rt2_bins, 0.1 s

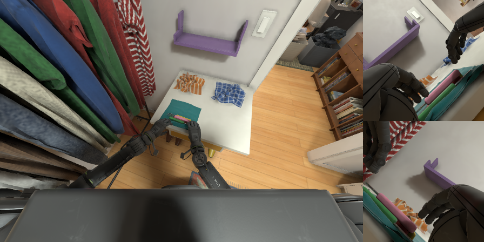R 462 -29 852, 76 10 -65, 64 9 76, 43, tips 12 12 104, 18 67 106, 4 67 105, -10 68 102, -24 69 92. L 456 93 860, 49 -38 -79, -62 48 -62, 43, tips 12 -12 104, 18 -67 105, 3 -67 105, -11 -67 102, -23 -69 92. Base. Head 0 57. Camera 121 28 1457, 54 -2 -84, 0 -100 2

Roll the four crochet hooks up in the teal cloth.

0 129 128 128 128 128 128 120 128 128 128 128 128 128 128 128 128 128 128 128 128 128 128 128 128 128 128 128 128 119 128 128 128 128 128 128 128 128 128 128 128 128 128 128 128 128 128 128 128 128
